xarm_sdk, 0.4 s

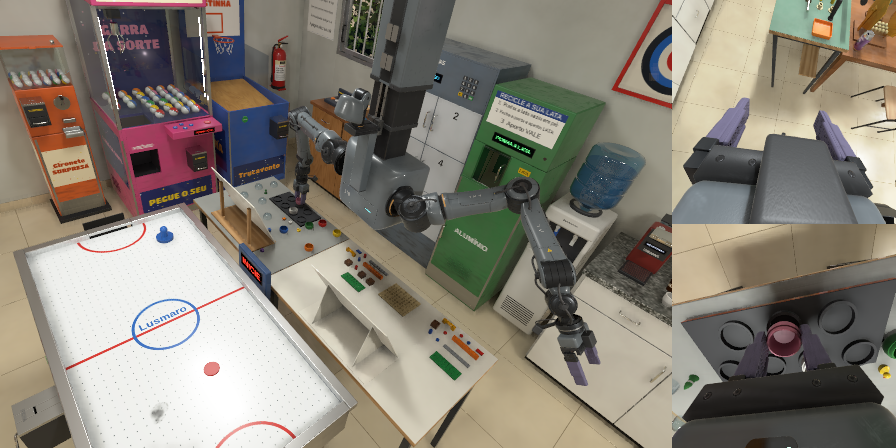R -71 -664 54, 0 0 -100, -9 100 0, 46. L -50 892 453, -10 70 -71, 99 14 0, 94. Base. Camera 968 933 1322, -52 -61 -60, -82 56 13
right.set_servo_cartesian([-71.1, -664.0, 54.1, -180.0, 0.1, -174.7])
right.set_gripper_position(417)
left.set_servo_cartesian([-49.6, 892.1, 452.9, 179.9, -44.7, 98.0])
left.set_gripper_position(850)
base.move(0.0, 0.0, 0.0)

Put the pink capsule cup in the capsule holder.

right.set_servo_cartesian([-72.5, -663.6, 44.4, -179.9, 0.1, -174.7])
right.set_gripper_position(382)
left.set_servo_cartesian([-49.6, 892.3, 453.1, 179.9, -44.7, 98.0])
